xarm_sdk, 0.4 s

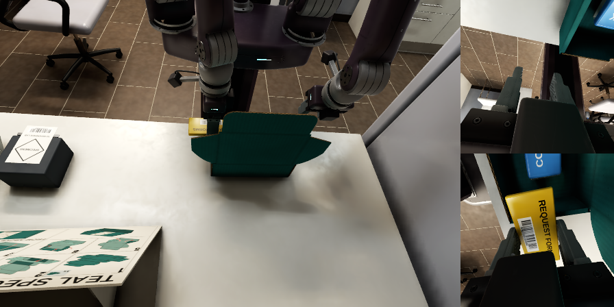R 326 -67 119, 1 -1 -100, 100 7 1, 56. L 288 202 154, -46 0 -89, 1 -100 -1, 44. Base. Camera 744 -71 607, -56 9 -83, 1 99 10
right.set_servo_cartesian([326.5, -67.2, 118.8, 179.6, 0.7, 93.7])
right.set_gripper_position(508)
left.set_servo_cartesian([287.6, 201.9, 153.5, -179.5, 27.3, 0.5])
left.set_gripper_position(399)
base.move(0.0, 0.0, 0.0)

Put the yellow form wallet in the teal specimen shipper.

right.set_servo_cartesian([333.0, 38.9, 113.3, 179.8, -0.1, 92.0])
right.set_gripper_position(469)
left.set_servo_cartesian([287.5, 202.0, 153.5, -179.6, 27.2, 0.5])
base.move(0.1, 0.0, 0.0)
